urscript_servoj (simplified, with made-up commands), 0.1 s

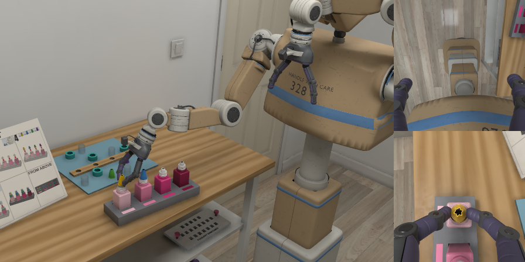R joints 37 -4 17 67 27 -66 57, 598 -375 143, 54 -9 -84, -16 -99 0, 17, tips 0 -18 146, 0 16 146. L joints 153 -6 -108 88 -64 64 -80, 283 19 509, 0 0 -100, 0 -100 0, 126, tips 0 75 146, 0 -74 147. Torso joints 685. Base. Camera 1399 675 973, -66 -61 -44, -70 71 7
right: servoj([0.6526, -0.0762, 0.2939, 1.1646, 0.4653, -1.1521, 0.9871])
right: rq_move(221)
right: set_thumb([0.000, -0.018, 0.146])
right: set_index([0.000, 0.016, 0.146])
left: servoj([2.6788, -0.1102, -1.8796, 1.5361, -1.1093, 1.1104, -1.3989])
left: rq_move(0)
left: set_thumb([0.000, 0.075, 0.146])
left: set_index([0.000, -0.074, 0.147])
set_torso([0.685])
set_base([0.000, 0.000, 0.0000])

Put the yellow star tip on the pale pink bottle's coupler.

right: servoj([0.6517, -0.0800, 0.3065, 1.1501, 0.4539, -1.1327, 0.9891])
right: rq_move(251)
right: set_thumb([0.000, -0.009, 0.143])
right: set_index([0.000, 0.003, 0.142])
